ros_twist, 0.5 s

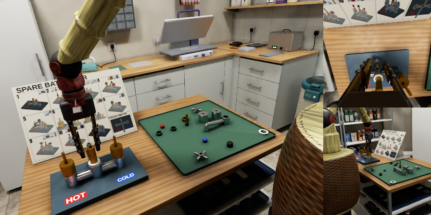R 602 458 94, 0 -1 -100, -12 -99 1, 37. Base. Camera -20 533 486, 78 -46 -42, -54 -84 -7

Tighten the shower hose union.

twist: {linear: {x: 0.000, y: -0.002, z: -0.001}, angular: {x: 0.00, y: 0.01, z: 1.96}}
gripper: {position: 0.037}
cmd_vel: {linear: {x: 0.000, y: 0.000}, angular: {z: 0.000}}
